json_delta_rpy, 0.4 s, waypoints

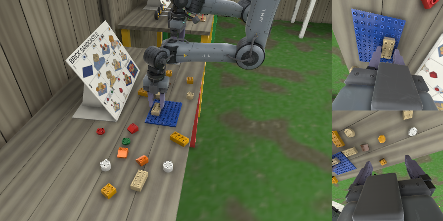R 390 37 169, 0 0 -100, 0 -100 0, 94. L 363 362 45, 0 0 -100, 99 16 0, 37. Base. Camera 19 1117 660, 29 -73 -62, -93 -37 0

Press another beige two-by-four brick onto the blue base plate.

{"right": {"position": {"x": 0.0, "y": 0.7, "z": 0.0}}, "left": {"position": {"x": -26.3, "y": 97.9, "z": 13.2}, "rotation": {"roll": 0.1, "pitch": 0.0, "yaw": -27.2}, "grip": 0.85}, "base": {"forward": -0.1, "left": 0.0, "turn_left": 0.0}}
